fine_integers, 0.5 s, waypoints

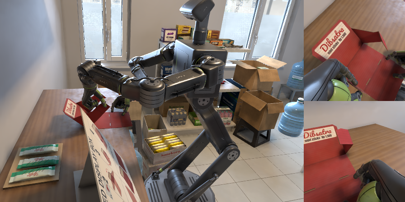R 417 -61 14, 41 50 -76, 77 -63 1, 36, tips 18 13 124, 16 83 125, 6 44 73, -10 41 65, -21 40 59. L 505 80 125, -62 -8 -78, -71 48 51, 5, tips 15 -33 124, 16 -61 124, 7 -44 74, -10 -40 66, -21 -39 59. Base. Camera 500 1037 597, -22 -88 -42, -98 21 7
41703,-6094,1431,-24412,-11631,-9022,3585,1782,1269,12405,1621,8344,12514,648,4363,7279,-964,4073,6489,-2120,3951,5899,50475,7973,12497,13041,-21409,-3601,461,1515,-3262,12368,1578,-6090,12446,651,-4357,7398,-1032,-4000,6589,-2121,-3862,5914,0,0,0

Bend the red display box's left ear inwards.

41585,-6077,889,-24423,-11648,-8826,3828,1503,1018,12433,1521,8329,12529,651,4366,7162,-966,4073,6491,-2097,3953,5913,50807,6673,11097,19549,-19417,-4789,0,1664,-5042,11794,1832,-4478,11898,618,-4349,7125,-973,-3994,6255,-2045,-3926,5592,-31,-6,-1
